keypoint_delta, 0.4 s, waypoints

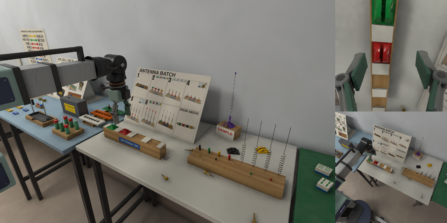R -202 362 759, 1 100 3, 44 -3 90, 68. Base. Camera 476, -1 41 91, 100 2 0

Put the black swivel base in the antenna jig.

R656498438558504507469493524 B500500500
